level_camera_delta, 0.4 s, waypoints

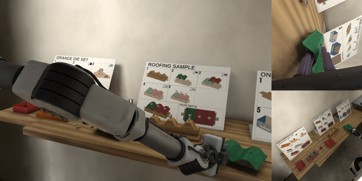R 293 356 709, 64 24 73, 17 -97 18, 23. Base. Camera 396, 1 22 97, 100 -3 0

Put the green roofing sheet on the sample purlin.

R500500500501500501477 B500500500
